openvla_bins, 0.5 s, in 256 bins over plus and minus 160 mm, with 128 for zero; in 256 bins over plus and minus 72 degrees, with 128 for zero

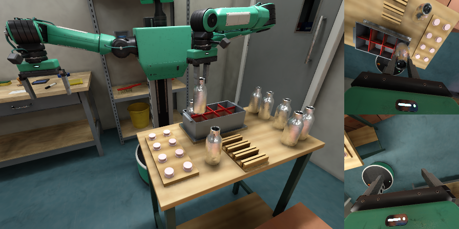R -461 -80 622, 4 88 48, -96 17 -23, 110. L 115 -133 649, 4 88 48, -86 28 -44, 32. Base. Camera 466, -4 -88 -48

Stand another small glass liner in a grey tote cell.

128 128 128 128 128 128 255 130 163 145 128 128 128 52 128 128 128
